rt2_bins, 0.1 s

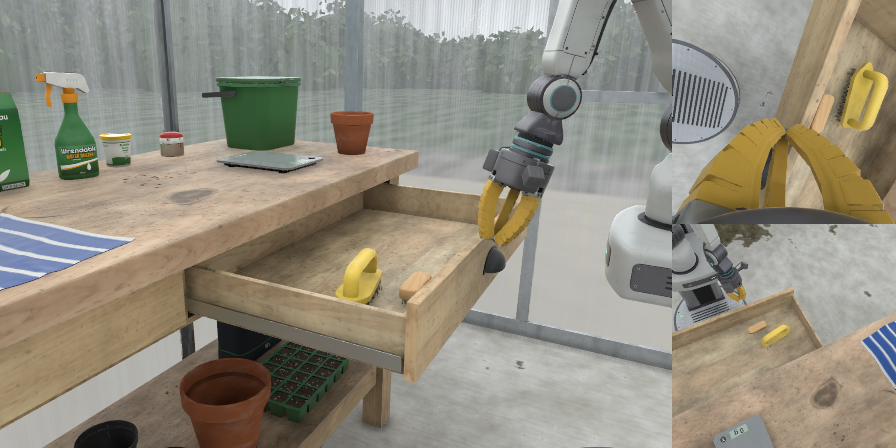R 341 180 126, 26 16 -95, 77 56 31, 3. Camera 144 1074 411, 47 -84 -28, -87 -49 1

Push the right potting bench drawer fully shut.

0 124 128 113 126 131 130 255
